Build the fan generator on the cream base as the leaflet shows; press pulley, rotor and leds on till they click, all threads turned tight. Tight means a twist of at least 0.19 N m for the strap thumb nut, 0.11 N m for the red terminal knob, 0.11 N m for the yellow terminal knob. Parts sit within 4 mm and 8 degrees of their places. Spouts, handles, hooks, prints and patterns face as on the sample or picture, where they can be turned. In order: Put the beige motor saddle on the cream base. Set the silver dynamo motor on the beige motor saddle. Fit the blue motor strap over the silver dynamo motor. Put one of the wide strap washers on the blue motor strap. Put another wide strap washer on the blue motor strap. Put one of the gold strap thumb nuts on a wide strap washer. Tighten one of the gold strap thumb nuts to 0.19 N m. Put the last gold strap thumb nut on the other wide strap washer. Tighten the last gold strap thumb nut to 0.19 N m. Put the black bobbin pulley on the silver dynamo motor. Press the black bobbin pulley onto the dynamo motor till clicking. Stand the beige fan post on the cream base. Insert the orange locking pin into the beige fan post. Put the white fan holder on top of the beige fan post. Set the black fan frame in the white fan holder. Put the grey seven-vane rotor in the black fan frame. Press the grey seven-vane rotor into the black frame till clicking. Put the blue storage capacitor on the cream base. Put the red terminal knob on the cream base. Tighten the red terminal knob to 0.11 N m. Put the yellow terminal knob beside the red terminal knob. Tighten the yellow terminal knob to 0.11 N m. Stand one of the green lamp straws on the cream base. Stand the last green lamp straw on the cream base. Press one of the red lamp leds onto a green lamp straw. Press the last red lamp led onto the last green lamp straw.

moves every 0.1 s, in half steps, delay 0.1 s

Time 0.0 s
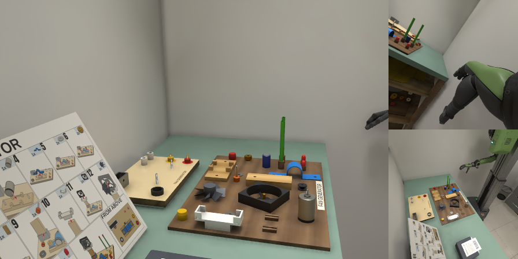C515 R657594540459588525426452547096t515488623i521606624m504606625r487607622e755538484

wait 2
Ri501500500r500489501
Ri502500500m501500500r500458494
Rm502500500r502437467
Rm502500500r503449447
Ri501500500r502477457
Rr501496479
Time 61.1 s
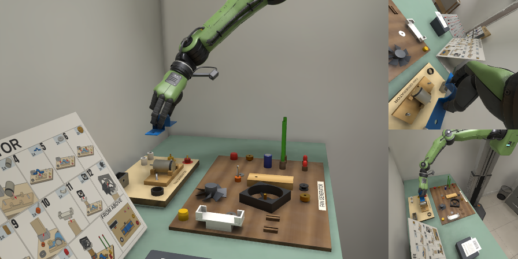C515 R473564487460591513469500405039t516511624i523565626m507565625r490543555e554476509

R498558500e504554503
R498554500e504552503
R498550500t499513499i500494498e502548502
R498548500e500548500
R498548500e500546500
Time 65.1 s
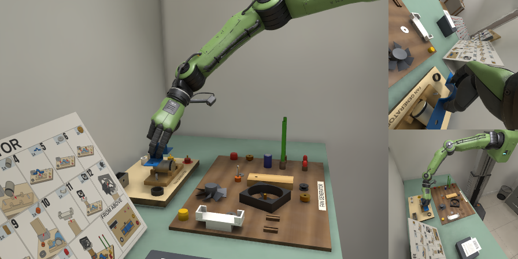C515 R471578475459591510475500403039t515511624i524565625m506565625r490543555e552490502

R512538560499512504500t501515499m500493497
R509532550499510504500t501514499
R506520529
hold
hold
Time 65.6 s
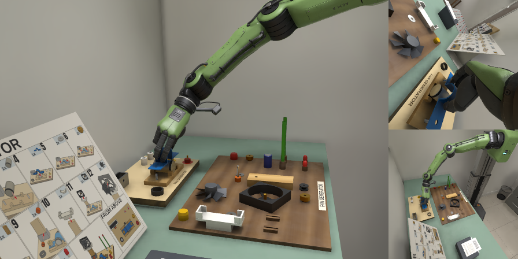C515 R473586487457589513467498406039t515511625i524565625m506565625r490543555e556497506

hold
R500502500
R500510500e500512500
R500522500e500524500
R500530500e500532500
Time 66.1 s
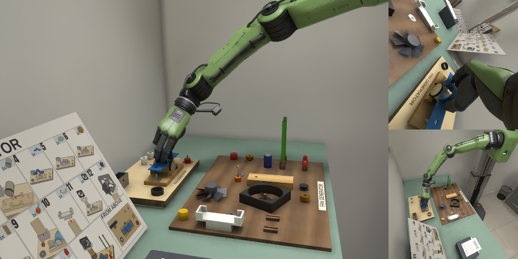C515 R474587486458590513467498405039t515511625i524565625m507565625r490543555e556499506

R500526500e500528500
hold
hold
hold
hold
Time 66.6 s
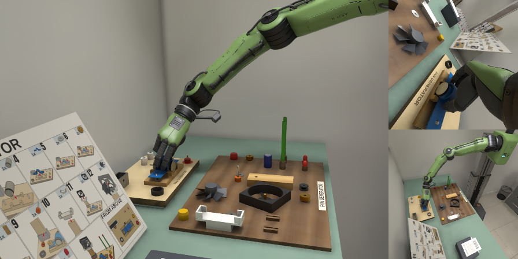C515 R473591487458590513467498405039t515511625i524565625m507565625r490543555e556503506

hold
R500502500
R500510500e500510500
R500516500e500518500
R500516500e500518500
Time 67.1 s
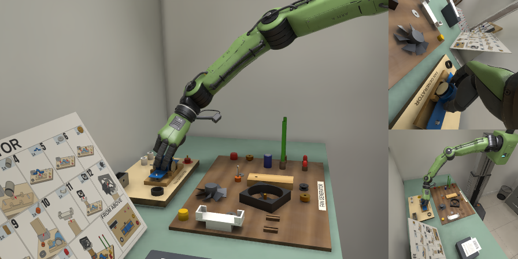C515 R474593487458590513467498405039t515511625i524565625m507565625r490543555e556504506

hold
hold
Ri499495499
hold
hold
Rt501508499i499497499m500496498
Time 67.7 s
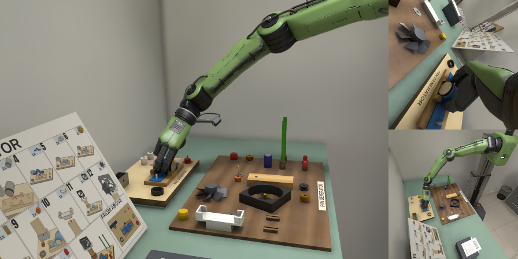C515 R473594487458590513467499405039t515510624i524565625m507565625r490543555e556505506

Rt500501500i500499500m500499500
Rt500499500i500501500m500501500
Rt500498500i500503500m500502500
Rt500497500i500504500m500504500
Rt500495500i500507500m500507500r500499501
Ri500514500m500514500r500498505
Rt500501500m500512500r500497506
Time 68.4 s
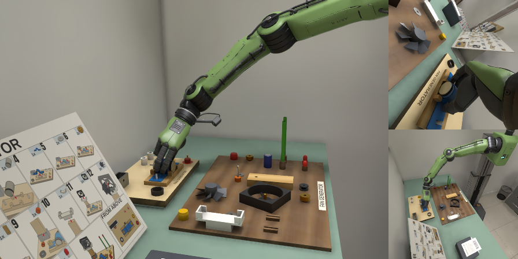C515 R473594487458590513467499405054t515505624i524574626m507574625r490542557e556505506

Rt500505500r500498507
Rt500507500r500499506
hold
hold
R487480492503510496500
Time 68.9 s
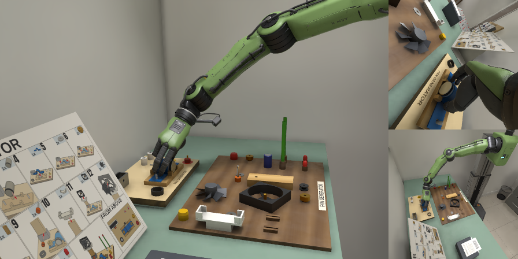C515 R473594487458590514467499406056t515511624i524581625m507581625r490540565e556505506

R474462484505518493500
R469454465507528491500
R477464448507534493500t499505500
R491482434504536499500t500507500
R505500434499536504500t501509500
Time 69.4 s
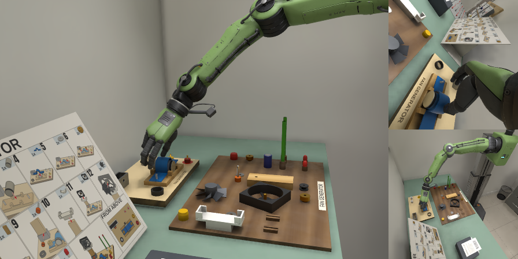C515 R468586478467591527445505416055t514511624i524581625m507581625r490540566e548491498

R519512448494536511500t501502500
R528514461492534515500t500499500
R530512472491532519500
R527506478491532521500
R525504481489532519500
